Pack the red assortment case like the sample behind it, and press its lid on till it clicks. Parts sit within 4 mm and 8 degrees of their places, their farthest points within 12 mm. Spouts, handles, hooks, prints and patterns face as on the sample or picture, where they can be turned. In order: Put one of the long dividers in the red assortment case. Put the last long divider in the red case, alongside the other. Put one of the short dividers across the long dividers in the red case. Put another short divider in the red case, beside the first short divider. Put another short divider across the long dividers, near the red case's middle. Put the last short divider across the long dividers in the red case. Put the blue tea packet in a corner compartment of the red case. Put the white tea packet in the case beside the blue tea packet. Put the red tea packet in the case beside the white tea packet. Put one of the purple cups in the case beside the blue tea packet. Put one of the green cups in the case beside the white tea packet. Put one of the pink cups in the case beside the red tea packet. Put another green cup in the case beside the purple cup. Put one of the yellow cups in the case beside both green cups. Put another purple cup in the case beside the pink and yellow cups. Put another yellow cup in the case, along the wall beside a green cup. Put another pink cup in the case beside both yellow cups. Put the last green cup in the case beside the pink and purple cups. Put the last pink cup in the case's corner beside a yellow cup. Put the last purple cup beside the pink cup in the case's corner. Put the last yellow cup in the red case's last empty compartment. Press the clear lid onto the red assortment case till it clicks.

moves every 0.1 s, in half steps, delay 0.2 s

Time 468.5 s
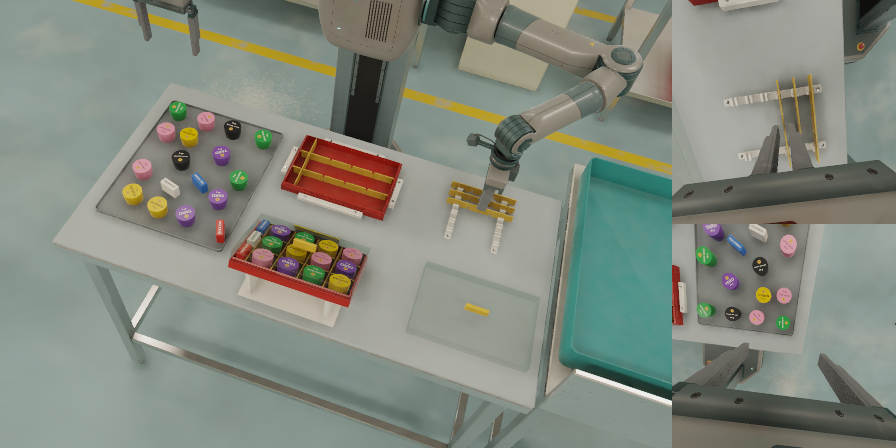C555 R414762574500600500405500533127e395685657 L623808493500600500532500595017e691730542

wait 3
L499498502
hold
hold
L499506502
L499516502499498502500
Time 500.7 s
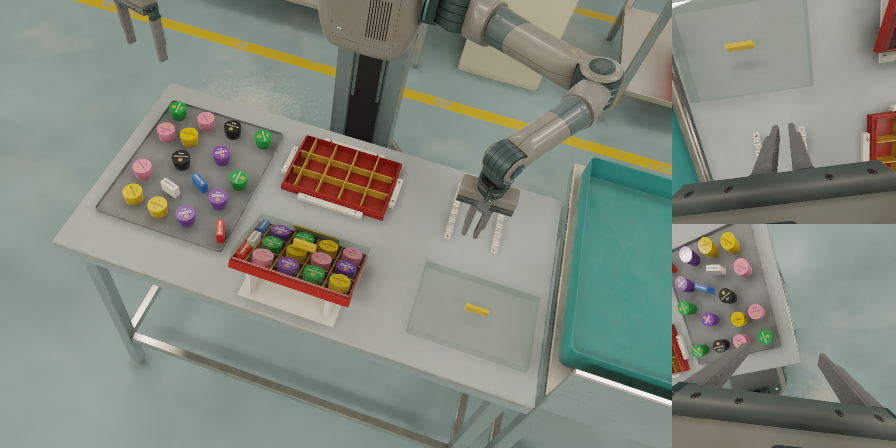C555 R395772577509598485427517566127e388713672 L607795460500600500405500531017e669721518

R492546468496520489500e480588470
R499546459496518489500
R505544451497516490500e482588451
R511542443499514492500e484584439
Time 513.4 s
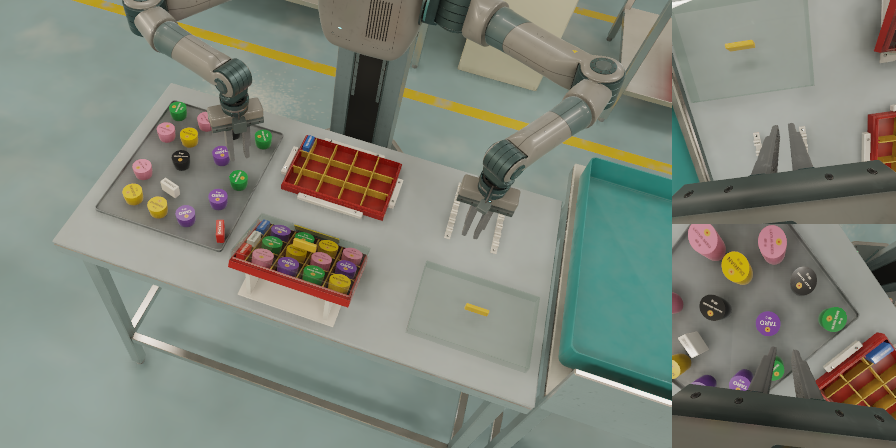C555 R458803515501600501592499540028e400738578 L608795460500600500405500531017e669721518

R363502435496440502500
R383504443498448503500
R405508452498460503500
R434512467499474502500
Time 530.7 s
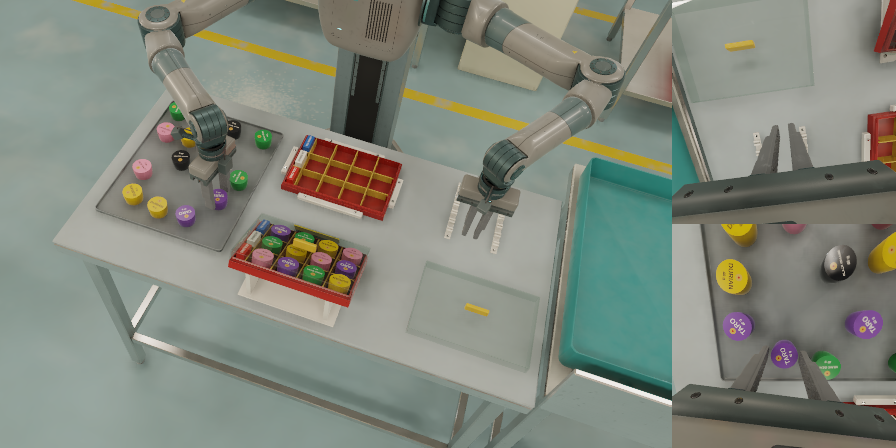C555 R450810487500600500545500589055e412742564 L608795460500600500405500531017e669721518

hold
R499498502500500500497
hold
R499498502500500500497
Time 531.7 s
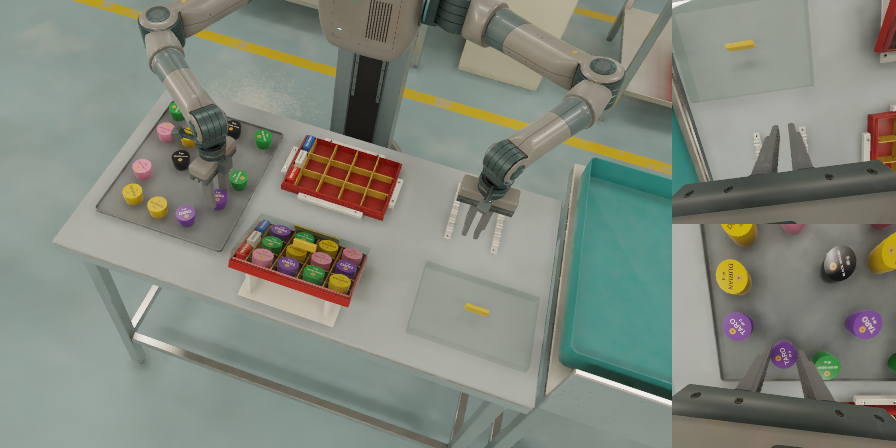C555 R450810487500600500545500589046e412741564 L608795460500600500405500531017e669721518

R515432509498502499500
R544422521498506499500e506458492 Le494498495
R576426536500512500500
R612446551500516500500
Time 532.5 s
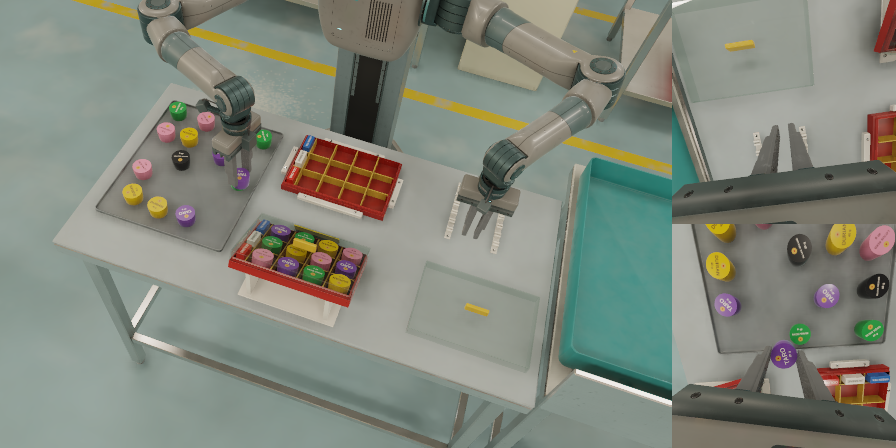C555 R470794496500600499553501585046e416732560 L608795460500600500405500531017e669720519

R636498605501518498500
R630500613501520498500
R621504615501520498500e552498462
R606514612501518498500e547502465
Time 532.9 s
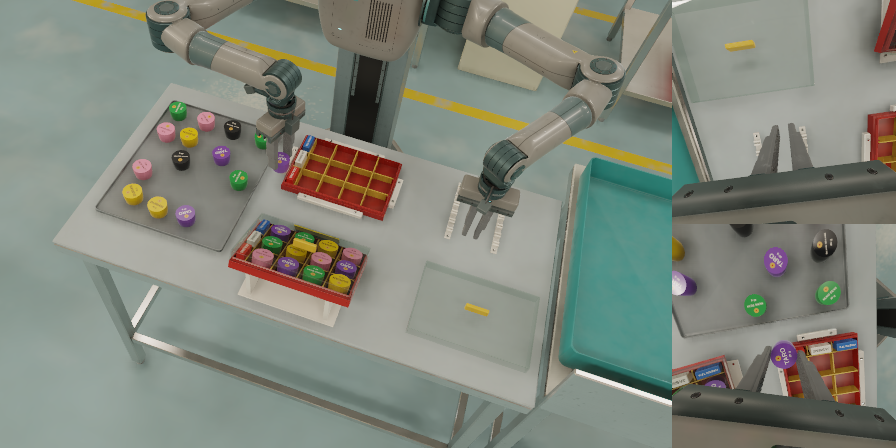C555 R492794510499600499561501579046e421732556 L608795460500600500405500531017e669720518

R589524601501516498500
R568530582501512498500
R550534563
R530530540
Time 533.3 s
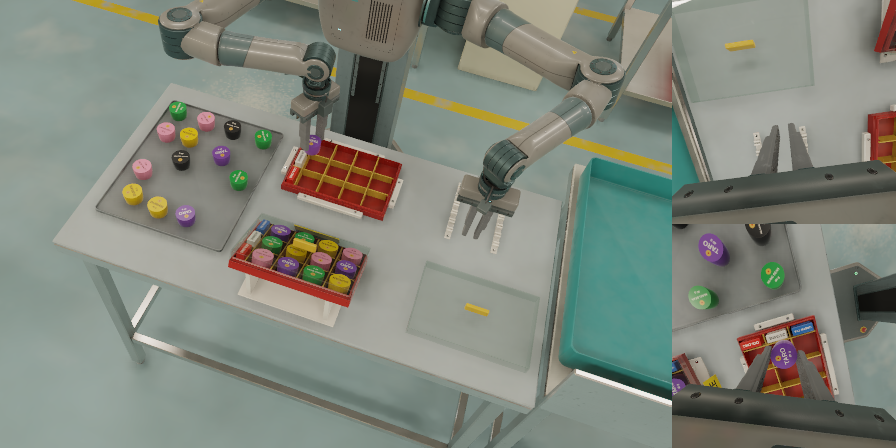C555 R510796528499600499569501572046e429732550 L608795460500600500405500531017e669721518

R517526523501502498500
R507516510
R502508507
hold
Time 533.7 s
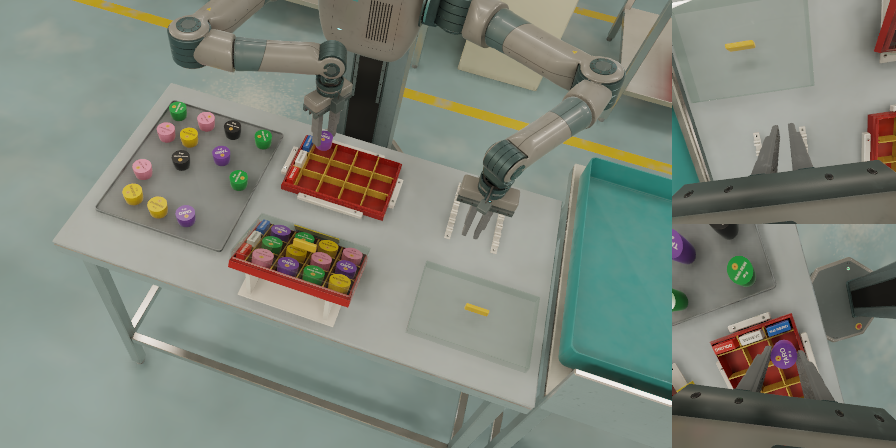C555 R517801536500600499571501570046e433736547 L608795460500600500405500531017e669721518

hold
R499500502
hold
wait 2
R498506503
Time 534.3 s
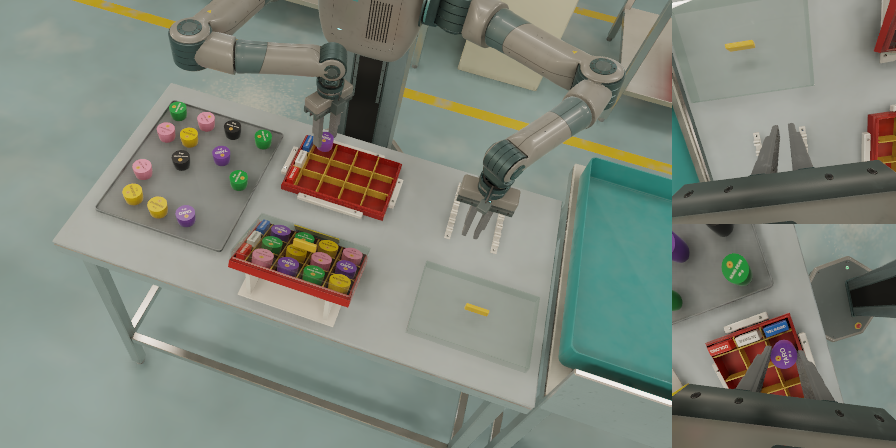C555 R518802536500600500572500570046e433737547 L608795460500600500405500531017e669721518

R499518504
R499534504
R500542503
R499536502
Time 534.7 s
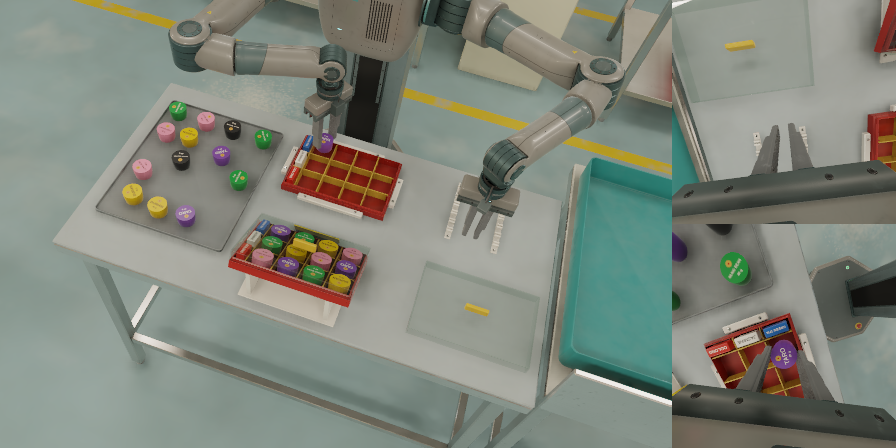C555 R517804537500600500572500570046e433738547 L608795460500600500405500531017e669721518

R499524502
hold
hold
hold
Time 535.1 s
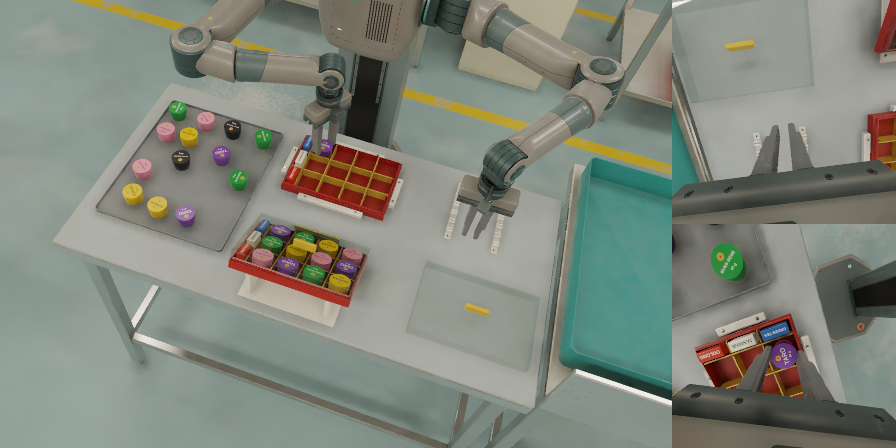C555 R517810537500600500572500570046e433742547 L608795460500600500405500531017e669721518

R499500502500500500509
hold
hold
R500498503
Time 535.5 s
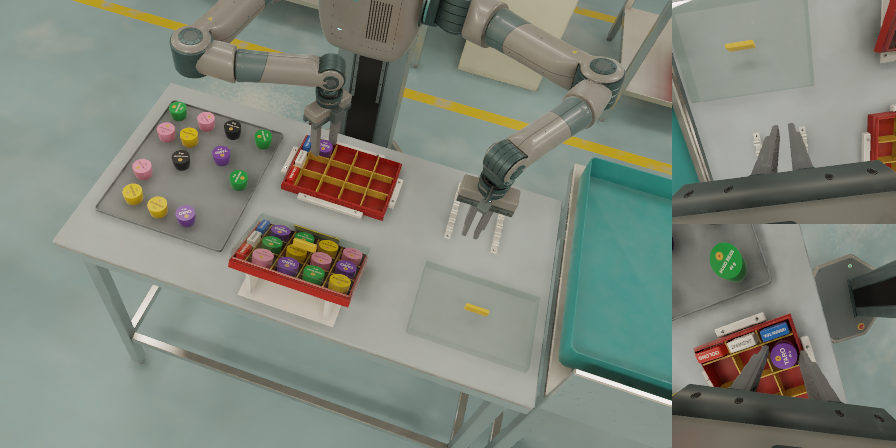C555 R517811537500600500572500570055e433743548 L608795460500600500405500531017e669721518

R500496503
R500488503
R498478503
R490464503500498500500
R478454506
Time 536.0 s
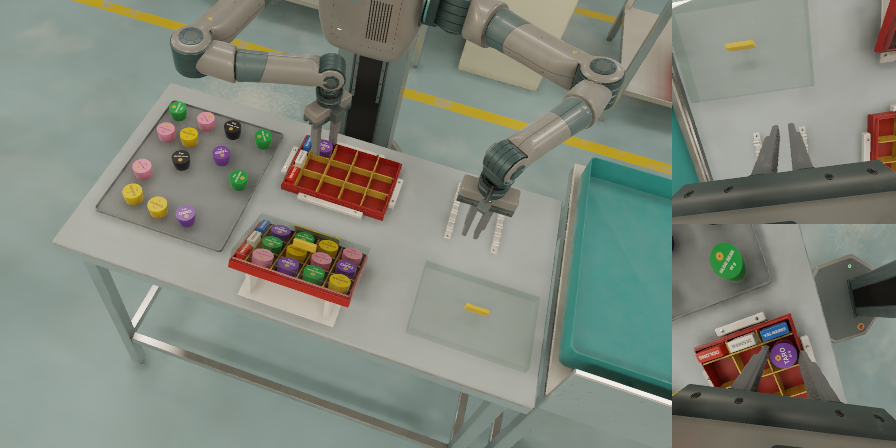C555 R518810537500600500572500570055e434742547 L608795460500600500405500531017e669721518

R447460510500494500500
R411474515500492500500
R374488519500490500500
R353496523500488500500e380494604
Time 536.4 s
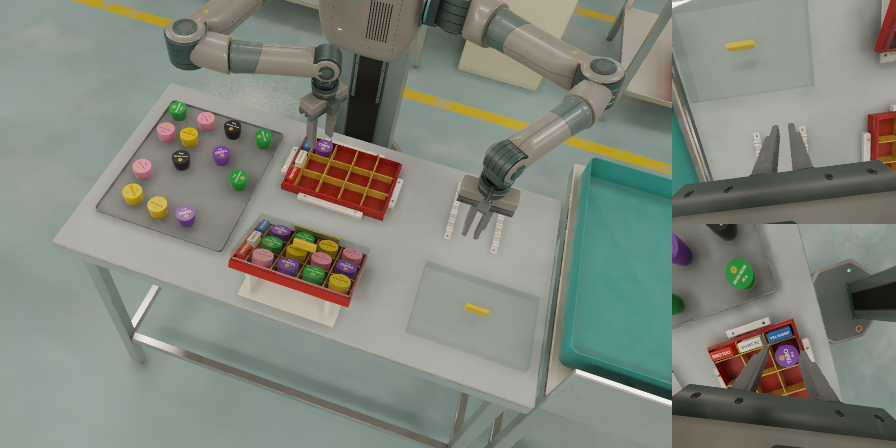C555 R513803537500600500570500571055e430738549 L608795460499600500405499531017e669721518

R353504523500488500500e382498614
R365508522500488500500
R391514520
R418514515502494501500
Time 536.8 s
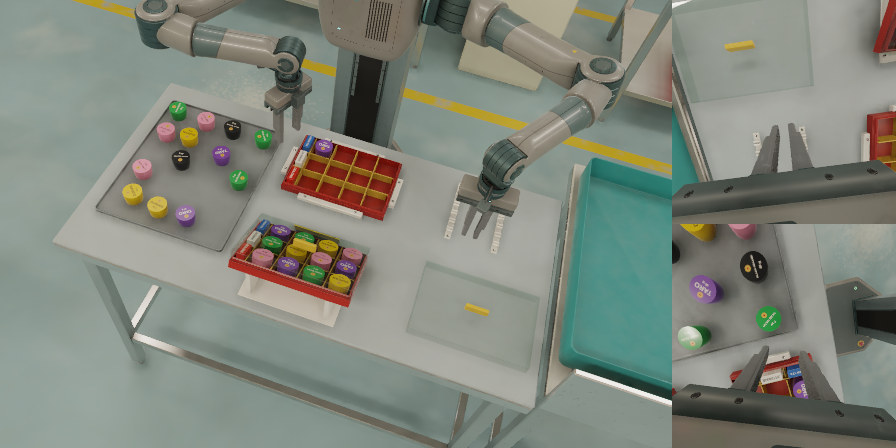C555 R489803540501600500565500576055e411737565 L607795460500600500405500531017e669720518

R448510508
R471506505
R488502503499500502500
hold
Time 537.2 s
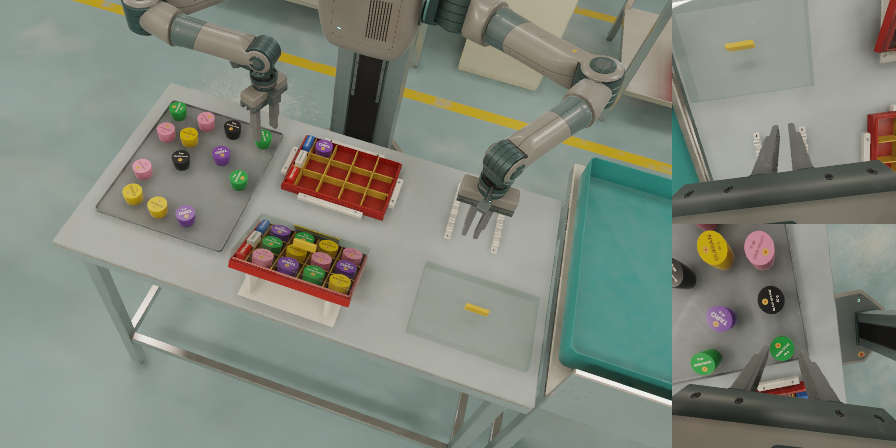C555 R476805542501600500563499578055e400739579 L608795460500600500405500531017e669720518

hold
hold
R499510502
R498520503
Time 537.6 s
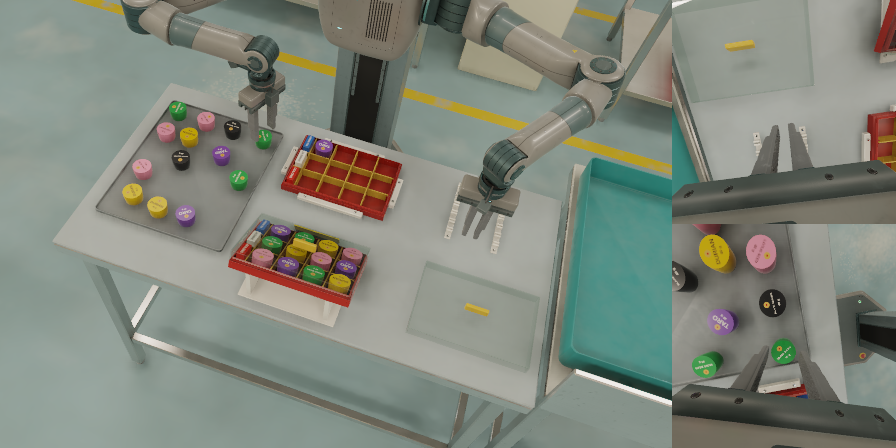C555 R475806543500600500563500578055e399739580 L608795460500600500405500531017e669720518

R498526503
R498524503
hold
R499506502
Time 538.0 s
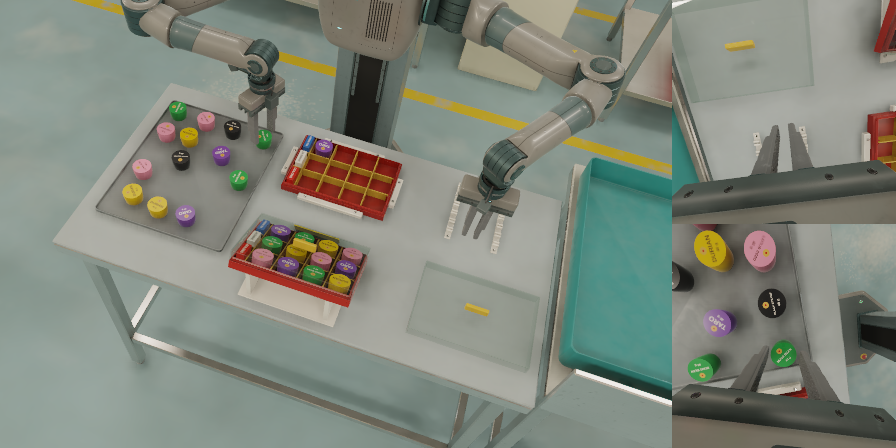C555 R475809543500600500563500578055e399740581 L607795460500600500405500531017e669720518

hold
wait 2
R500498503500500500497
hold
hold
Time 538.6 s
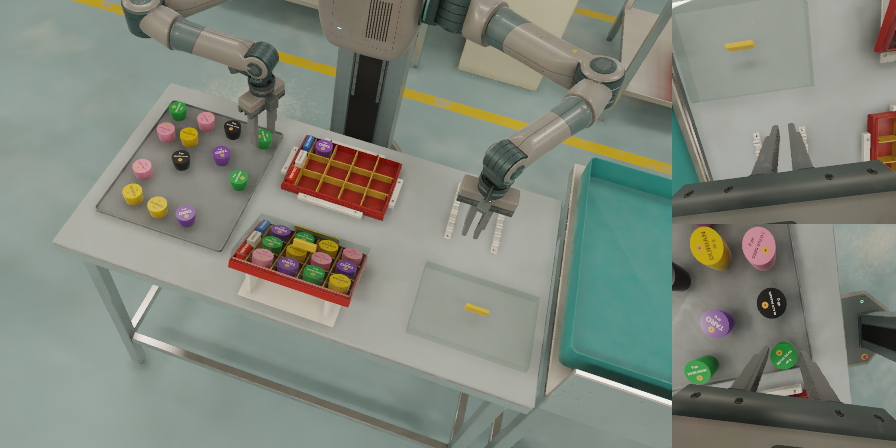C555 R475810543500600500563500578055e399742581 L608795460500600500405500531017e669720518

R499498502500500500497
hold
R499500502500500500497
hold
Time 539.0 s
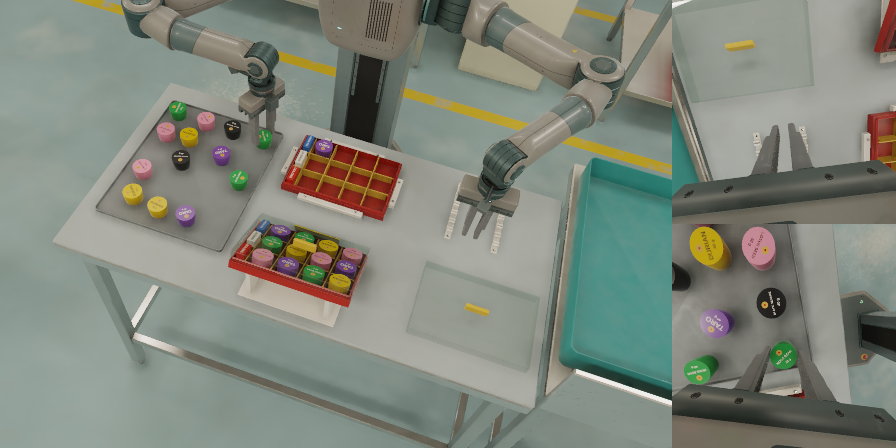C555 R475810543500600500563500578049e399742581 L608795460500600500405500531017e669720518

hold
R500496503500500500497
R500488503
R503468500500496500500
R509442495498490499500
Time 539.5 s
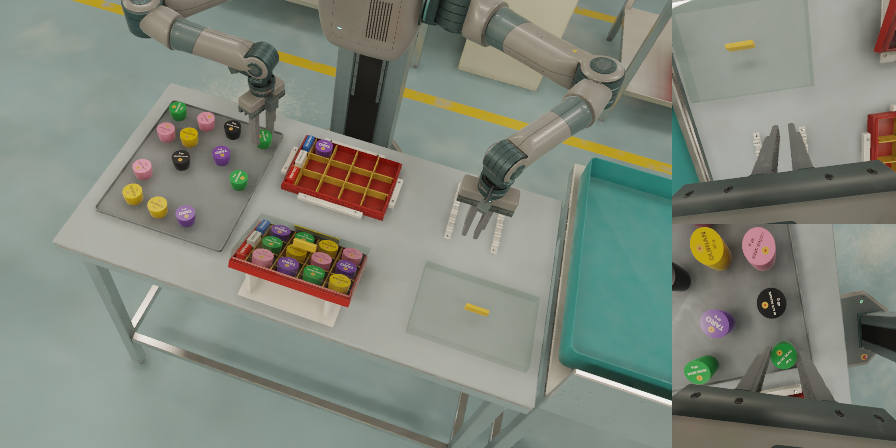C555 R475810543500600500563500578046e399742581 L608795460500600500405500531017e669720518

R531424483498474499500e522450464
R562420469500452500500
R593434451500428500500
R620456436500412500500
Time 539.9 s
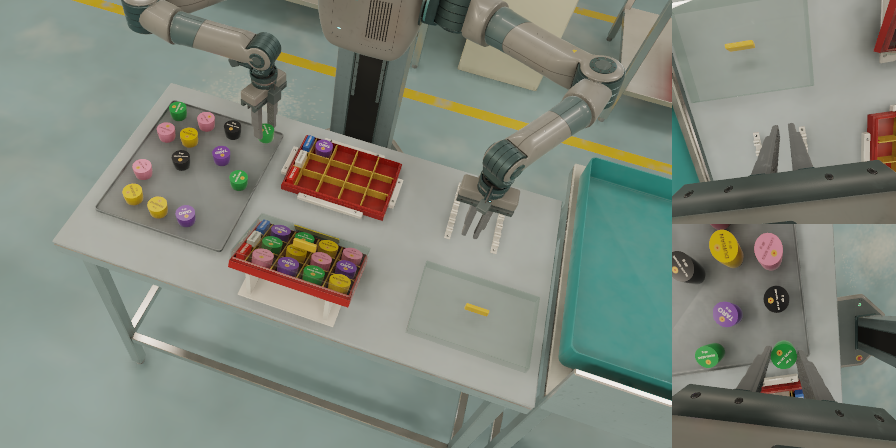C555 R477801541500600500555500583046e400737579 L607795460500600500405500531017e669720518

R631480432500406500500
R627496433500406500500
R608512444500416500500
R584528456498434499500
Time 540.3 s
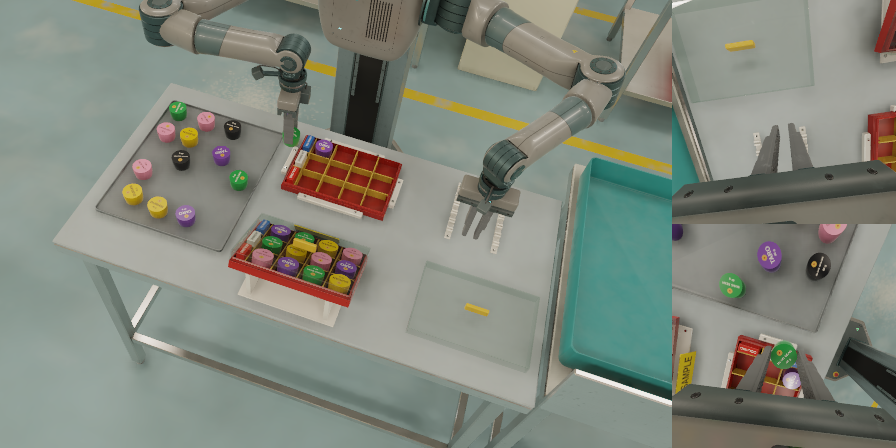C555 R497794530500600501509500600046e415732561 L608795459500600500405500531017e669720518

R558538471498456499500e554524463
R532538484e530524480
R515530494498490499500e515516491
R506518499
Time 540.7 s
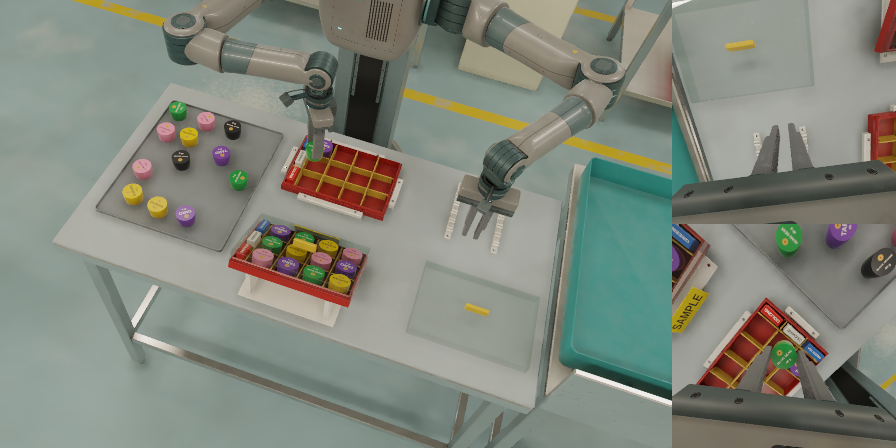C555 R511799522500600501472499596046e430735549 L608795460500600500405500531017e669720518

R502508501
hold
hold
hold
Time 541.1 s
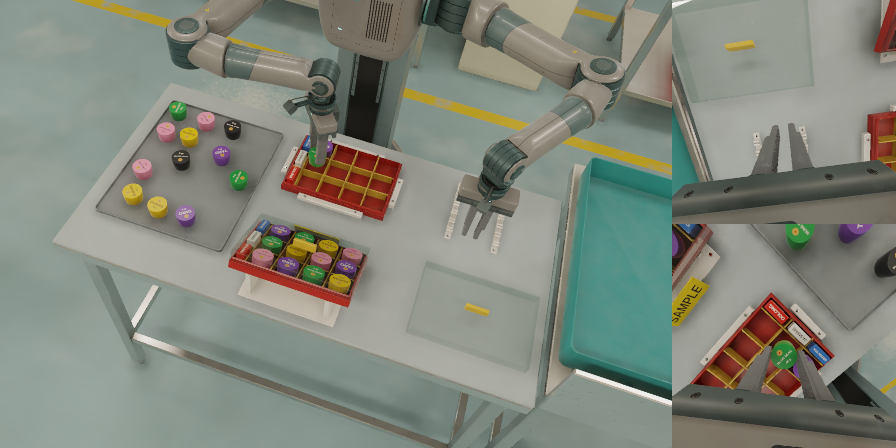C555 R512802522500600500470500595046e432736548 L608795460500600500405500531017e669720518

R499508502
R499520502
R498534503
R498542503
R498536503
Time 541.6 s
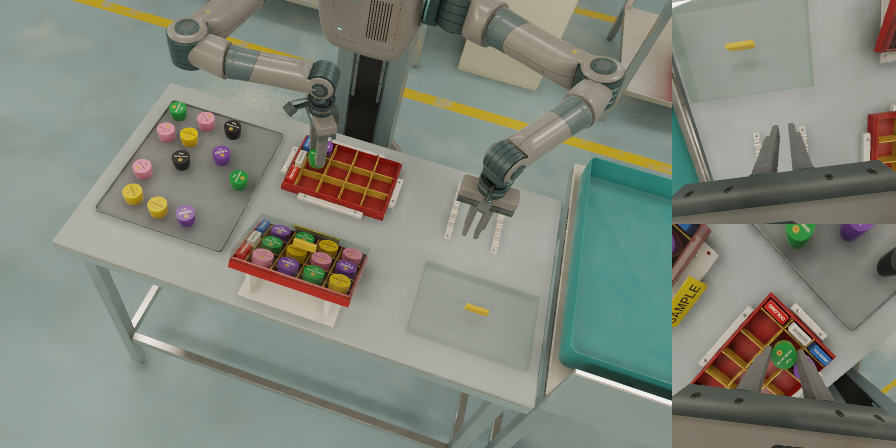C555 R512804522500600500470500595046e432737548 L608795460500600500405500531017e669720518

R499524502
hold
R500504503
hold
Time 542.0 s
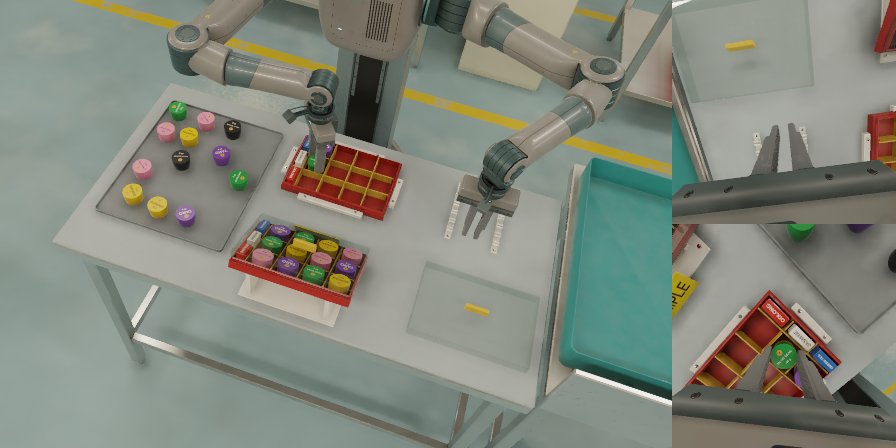C555 R512810522500600500470500595046e432741548 L608795460500600500405500531017e669720518

hold
R500500503500500500506
hold
hold
hold
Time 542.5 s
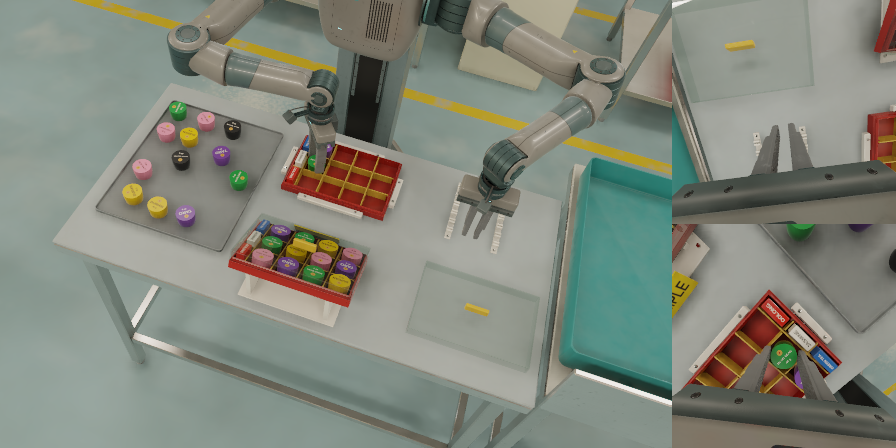C555 R512810522500600500470500595052e432742548 L608795460500600500405500531017e669720518

R498494503
R498484503
R494470501
R489456501498502499500
R466456499498506499500
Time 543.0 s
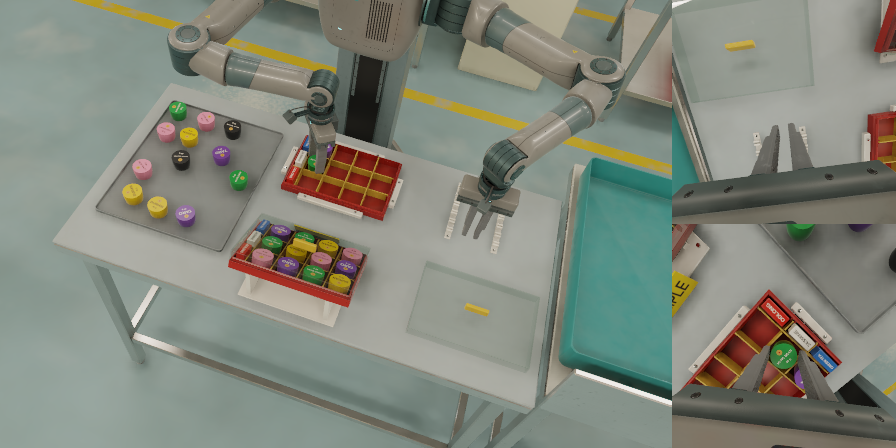C555 R512810522500600500470500595052e432742548 L608795460500600500405500531017e669720518

R434466494500512500500
R396482491500518500500
R363492488500520500500
R340498485500522500500
